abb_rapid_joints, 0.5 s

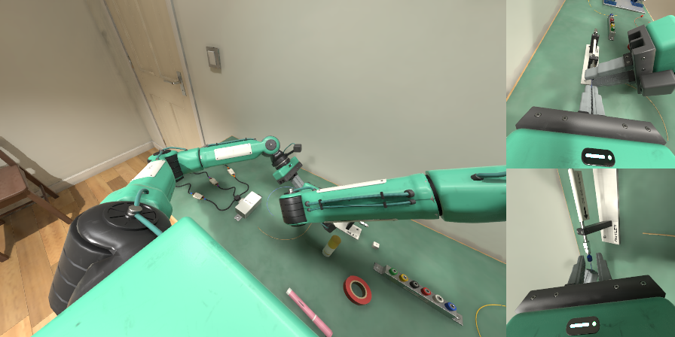R joints 104 -10 -121 104 46 -82 39, 549 132 63, 81 0 -59, -59 0 -81, 22. L joints 49 54 -55 103 113 -62 119, 555 168 66, -2 -82 -57, -100 3 0, 1. Torso joints 557. Base. Camera 120 56 553, 57 47 -68, 63 -77 0
T_ROB_R: MoveAbsJ [103.9,-9.9,-121.3,104.2,45.5,-82.0,38.8], vmax, fine, tool0;
T_ROB_R: g_MoveTo 22.3;
T_ROB_L: MoveAbsJ [49.1,54.1,-54.8,103.3,113.3,-62.0,119.5], vmax, fine, tool0;
T_ROB_L: g_MoveTo 0.9;
Set_torso [556.6];
Set_base [0.0,0.0,0.0];

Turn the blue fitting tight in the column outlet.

T_ROB_R: MoveAbsJ [100.5,-1.5,-109.2,93.8,77.4,-71.9,9.0], vmax, fine, tool0;
T_ROB_L: MoveAbsJ [49.1,54.1,-54.9,103.3,113.3,-62.0,119.4], vmax, fine, tool0;
T_ROB_L: g_MoveTo 4.7;
Set_base [0.1,0.0,0.0];
